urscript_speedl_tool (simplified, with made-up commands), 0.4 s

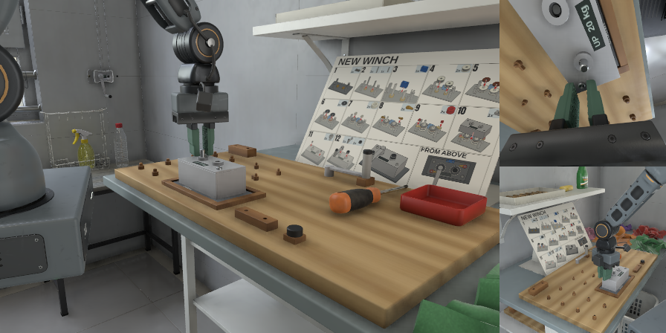R -93 134 700, 0 100 0, -92 0 -38, 14. Camera 219, 0 24 97, 100 0 0

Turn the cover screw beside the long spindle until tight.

speedl(in_tool([0.000, 0.000, 0.000, 0.00, 0.00, -0.01]), a=5)
rq_move(255)
